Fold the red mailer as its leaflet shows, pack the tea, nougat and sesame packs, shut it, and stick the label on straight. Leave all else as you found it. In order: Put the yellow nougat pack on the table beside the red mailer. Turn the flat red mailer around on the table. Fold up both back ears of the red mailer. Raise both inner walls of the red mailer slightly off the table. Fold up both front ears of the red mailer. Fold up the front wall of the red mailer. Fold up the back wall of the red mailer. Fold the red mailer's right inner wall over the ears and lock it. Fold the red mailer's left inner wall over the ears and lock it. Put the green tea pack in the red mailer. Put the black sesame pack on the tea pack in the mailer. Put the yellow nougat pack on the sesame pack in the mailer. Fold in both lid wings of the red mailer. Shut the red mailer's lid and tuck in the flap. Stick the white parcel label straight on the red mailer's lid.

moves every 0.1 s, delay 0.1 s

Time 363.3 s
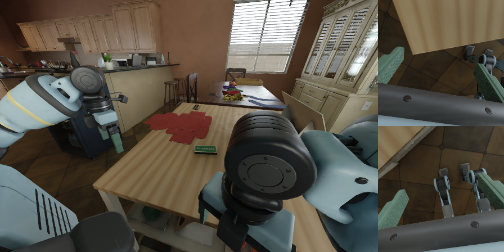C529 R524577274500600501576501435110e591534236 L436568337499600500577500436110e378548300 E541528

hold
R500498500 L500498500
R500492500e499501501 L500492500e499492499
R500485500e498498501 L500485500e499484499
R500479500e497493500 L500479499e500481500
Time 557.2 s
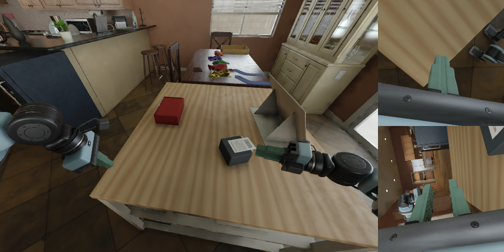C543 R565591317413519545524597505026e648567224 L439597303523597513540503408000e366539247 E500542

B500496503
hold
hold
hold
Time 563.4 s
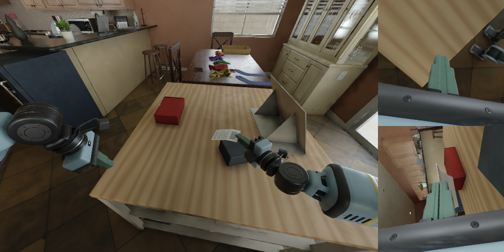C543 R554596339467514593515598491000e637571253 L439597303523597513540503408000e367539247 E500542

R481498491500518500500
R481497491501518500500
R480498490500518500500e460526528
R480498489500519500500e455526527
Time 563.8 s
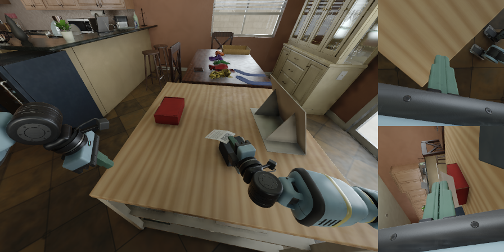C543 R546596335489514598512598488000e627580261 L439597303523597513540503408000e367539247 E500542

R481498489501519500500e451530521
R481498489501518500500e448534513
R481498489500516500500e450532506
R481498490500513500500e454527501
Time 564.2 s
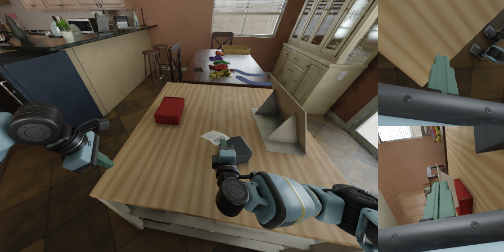C543 R537595330515513598509599485000e606592270 L439597303523597512540503408000e367539247 E500542

R488498493500508500500e472516499
hold
hold
hold
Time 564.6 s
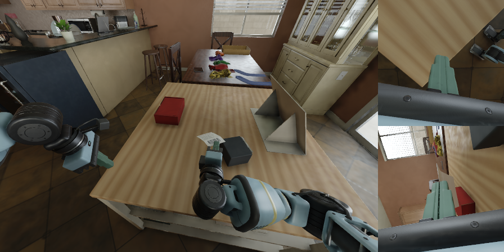C543 R532594327528514595506598484000e593600270 L439597303523597513540503408000e367539247 E500542

hold
B500501499
B499503498
B499504496
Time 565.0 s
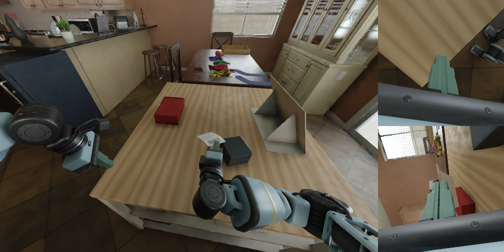C543 R532594327527514595506598484000e593600270 L439597303523597513540503408000e367539247 E500542

R499500500 B499506495
B498508493
B498511492
B498512490
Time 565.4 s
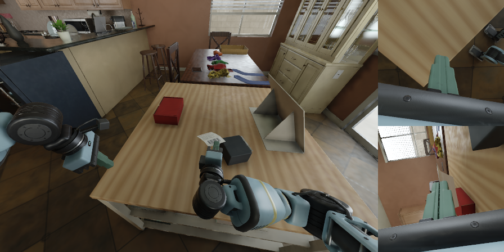C543 R532594327527514595506598484000e593600270 L438597303523597513540503408000e367539247 E500542

B497514488
B496516487
B496518485
B496519484
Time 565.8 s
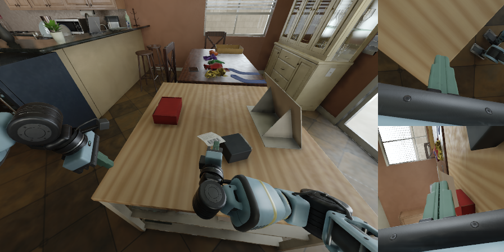C543 R532594327527514595506598484000e594600271 L438597303523597513540503408000e367539246 E500542

B496521482
B496522481
B496524480
B495526479
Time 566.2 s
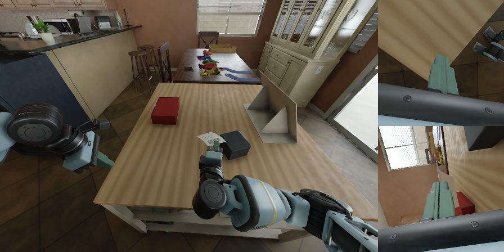C543 R532594327527514595506598484000e594600271 L439597303523597513540503408000e368539246 E500542

B494528477
B494528476
B494530475
B494531474
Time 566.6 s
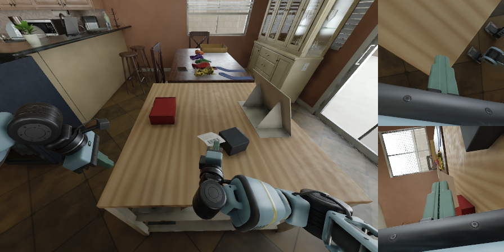C543 R532594327527514595506599484000e593600270 L439597303523597513540503408000e367539247 E500542

B494533472
B494534472
B494535471
B493536470
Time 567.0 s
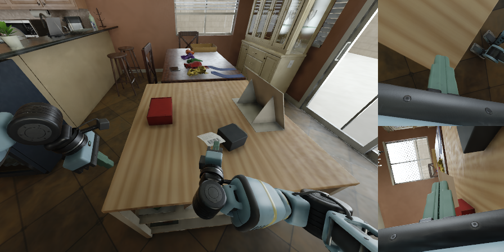C543 R532594327527514595506598484000e593600270 L439597303523597513540503408000e367539247 E500542

B493536469
B493538468
B493538468
B493539468
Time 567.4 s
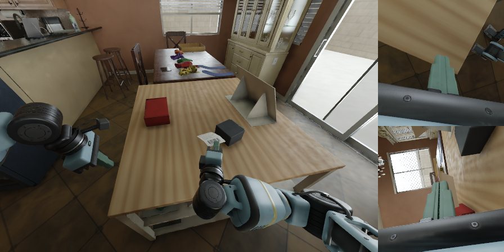C543 R532594327527514595506599484000e594600272 L439597303523597513540503408000e368539246 E500542

B492540467
B492540467
B493540466
B493540466
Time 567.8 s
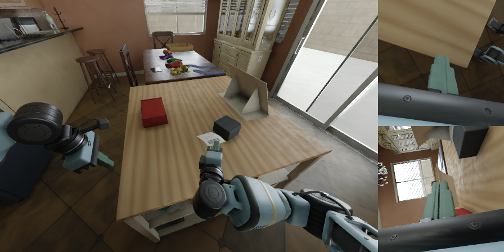C543 R532594327527514595506599484000e593600271 L439597303523597513540503408000e367539247 E500542

B492541466
B492541466
B493541466
B493541466
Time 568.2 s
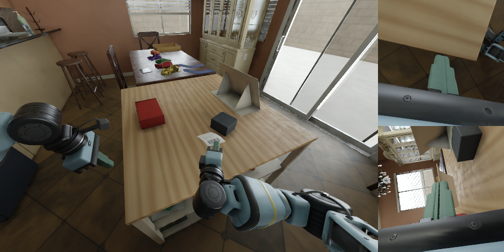C543 R532594327527514595506599484000e595600272 L439597303523597513540503408000e369539246 E500542

B492541465
B492541465
B492541466
B493540467
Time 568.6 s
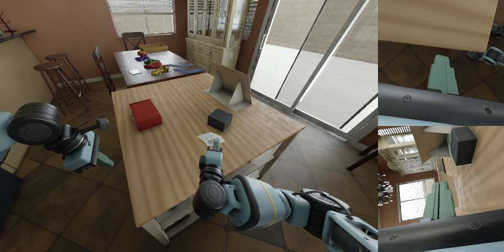C543 R532594327527514595506599484000e594600272 L439597303523597513540503408000e368539246 E500542

B493539468
B493538468
B493538468
B493538468
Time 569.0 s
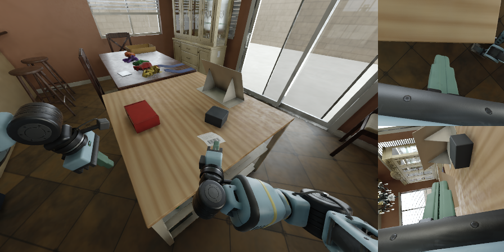C543 R532594327527514595506598484000e594600272 L439597303523597513540503408000e368539246 E500542

B493537469
B493536470
B493534471
B494533472
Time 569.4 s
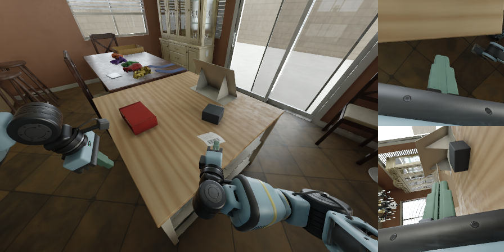C543 R532594327527514595506598484000e593600270 L439597303523597513540503408000e367539247 E500542

B494532473
B494532474
B494530476
B494528477
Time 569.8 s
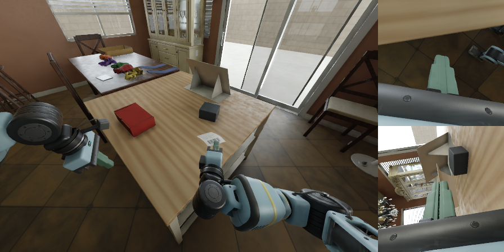C543 R532594327527514595506598484000e594600272 L439597303523597513540503408000e368539246 E500542

B495527477
B495525478
B495524480
B496522482
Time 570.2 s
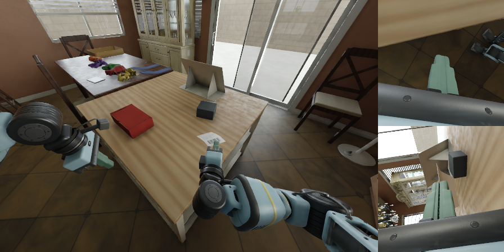C543 R532594327527514595506598484000e593600270 L439597303523597513540503408000e367539247 E500542

B496521483
B496519484
B496517485
B497516487
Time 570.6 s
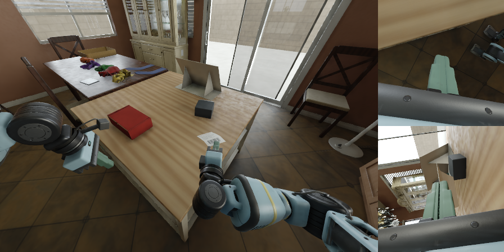C543 R532594327527514595506598484000e593600270 L439597303523597513540503408000e367539247 E500542

B497514488
B498512490
B498510492
B498508493
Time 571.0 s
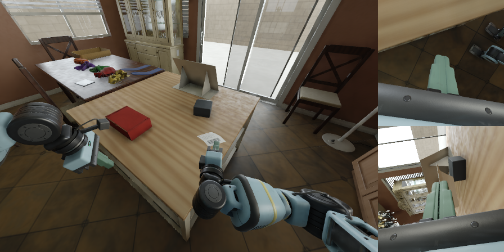C543 R532594327527514595506598484000e594600271 L439597303523597513540503408000e367539246 E500542

B499506495
B499504497
B499502498
hold
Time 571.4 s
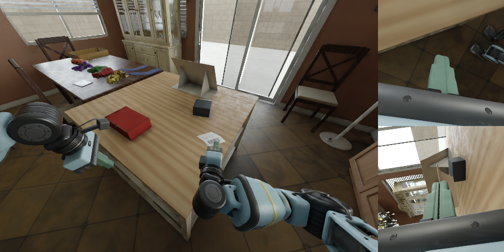C543 R532594327527514595506598484000e593600270 L439597303523597513540503408000e367539247 E500542

B500501499
B501503499
B501504498
B500506497
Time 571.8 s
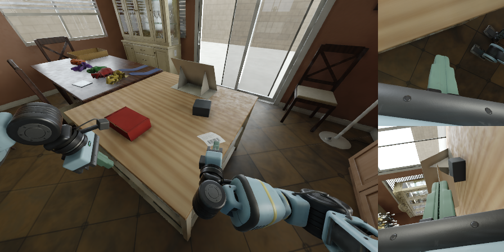C543 R532594327527514595506598484000e593600270 L438597303523597513540503408000e367539247 E500542

B500507496
B500509495
B500510494
B500512493
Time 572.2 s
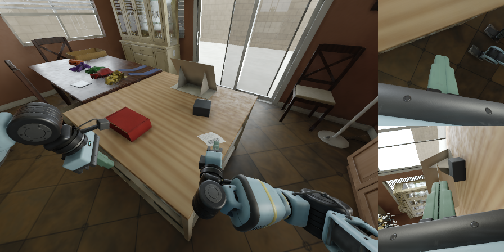C543 R532594327527514595506598484000e593600271 L438597303523597513540503408000e367539246 E500542

B501513493
B501514492
B501515491
B500517490
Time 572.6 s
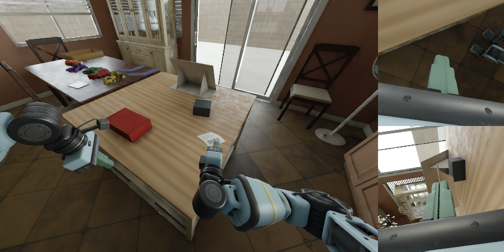C543 R532594327527514595506598484000e594600271 L439597303523597513540503408000e367539246 E500542

B500518490
B501520489
B501521489
B501522488
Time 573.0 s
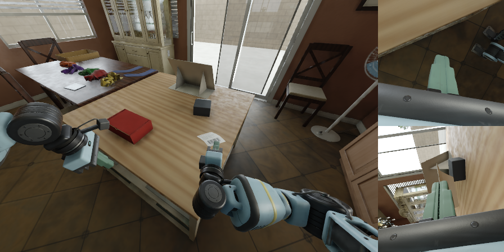C543 R532594327527514595506598484000e593600270 L439597303523597513540503408000e367539247 E500542

B501523487
B501525486
B501526485
B501527484
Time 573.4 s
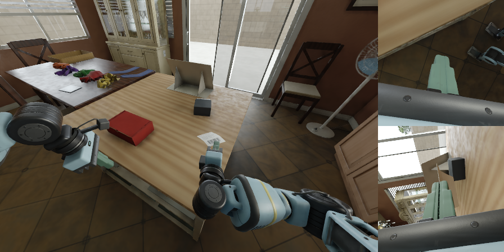C543 R532594327527514595506598484000e593600270 L439597303523597513540503408000e367539247 E500542

B501528484
B501529484
B501530483
B501531483
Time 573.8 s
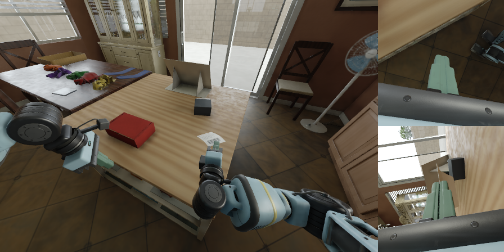C543 R532594327527514595506598484000e593600270 L439597303523597513540503408000e367539247 E500542

B502532482
B502533481
B501534481
B501535481
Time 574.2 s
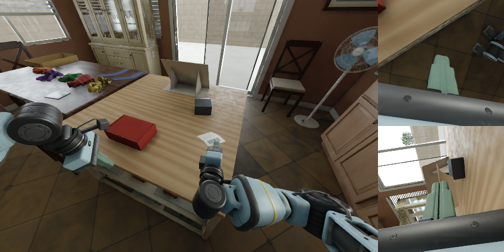C543 R532594327527514595506598484000e593600270 L439597303523597512540503408000e367539247 E500542

B502535480
B502536479
B502537479
B502538479
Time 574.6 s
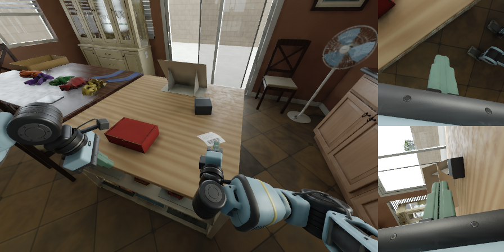C543 R532594327527514595506598484000e593600270 L439597303523597513540503408000e367539247 E500542

B502538479
B501539478
B501539478
B502540478
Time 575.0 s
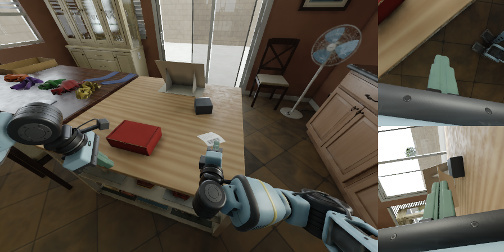C543 R532594327527514595506598484000e593600270 L439597303523597513540503408000e367539247 E500542

B502540477
B502541477
B502540477
B502541477
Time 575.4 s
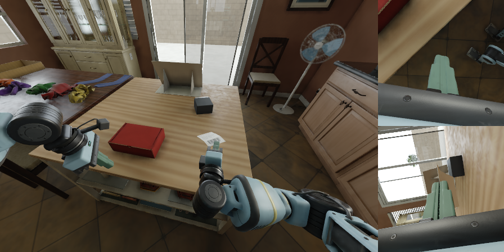C543 R532594327527514595506598484000e595600271 L439597303523597513540503408000e369539246 E500542

B502541477
B502541477
B502541477
B502541477
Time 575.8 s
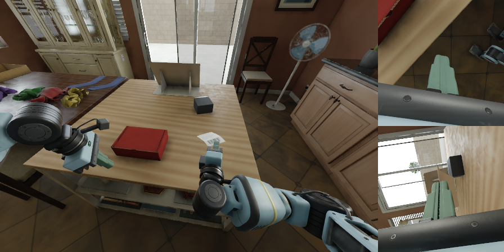C543 R532594327527514595506598484000e595600271 L439597303523597513540503408000e369539245 E500542

B502541477
B502541477
B502542476
B502541477
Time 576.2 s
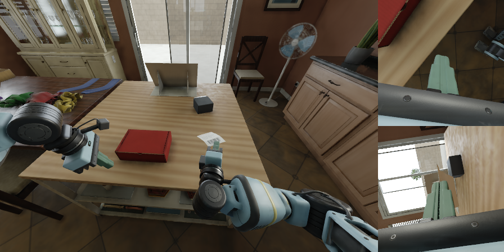C543 R532594327527514595506598484000e595600271 L439597303523597513540503408000e369539245 E500542

B502541477
B502540478
B502540477
B502540477
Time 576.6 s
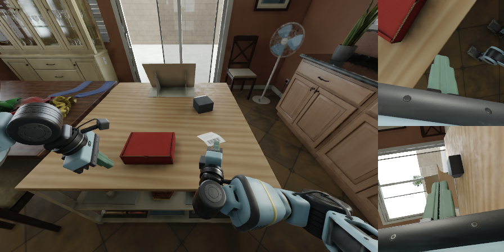C543 R532594327527514595506598484000e593600270 L439597303523597513540503408000e367539247 E500542

B502539478
B502539479
B502537479
B502537479
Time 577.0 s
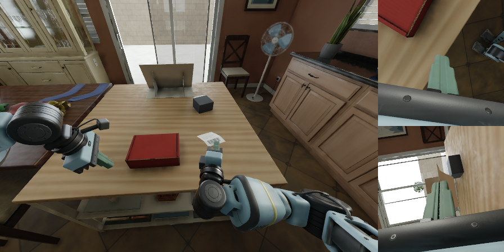C543 R532594327527514595506598484000e595600271 L439597303523597513540503408000e369539246 E500542

B501537479
B501536480
B502535480
B502535480
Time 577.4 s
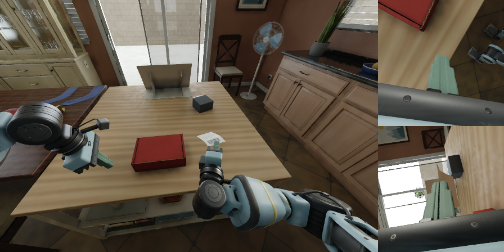C543 R532594327527514595506599484000e593600271 L439597303523597513540503408000e367539247 E500542

B501534481
B501532482
B502532482
B502531482
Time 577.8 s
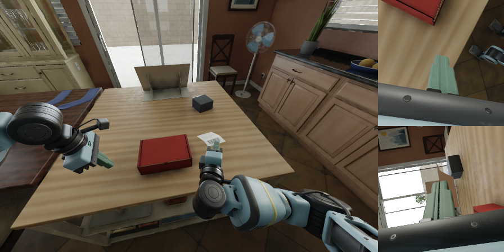C543 R532594327527514595506599484000e595600271 L439597303523597513540503408000e368539246 E500542

B501530483
B501529484
B501528484
B501527485
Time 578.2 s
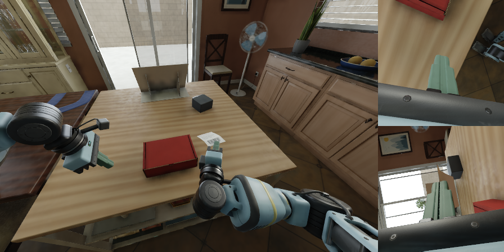C543 R532594327527514595506599484000e593600271 L439597303523597513540503408000e367539247 E500542

B501526485
B501525486
B501523487
B501522488
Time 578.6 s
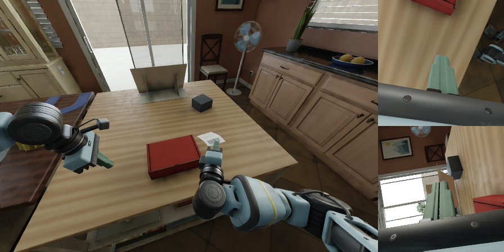C543 R532594327527514595506598484000e593600270 L439597303523597513540503408000e367539247 E500542

B501521488
B501519489
B500518490
B500517491
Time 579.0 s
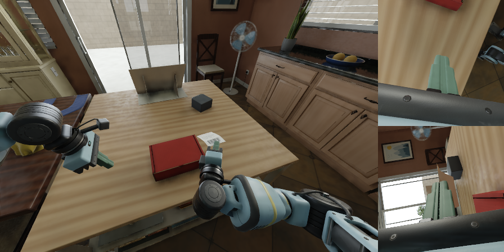C543 R532594327527514595506598484000e593600270 L439597303523597513540503408000e367539247 E500542

B501516491
B501514492
B500512493
B500511494
